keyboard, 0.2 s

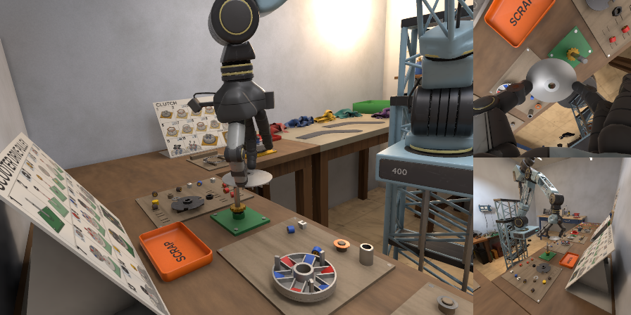R 5 172 551, 1 100 6, 24 -6 97, 75, tips 0 -48 170, 30 125 157, 0 50 178, -30 125 157. Base. Camera 321, -2 26 97, 100 9 0

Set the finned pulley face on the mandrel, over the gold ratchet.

> a13 r10 w36 x14
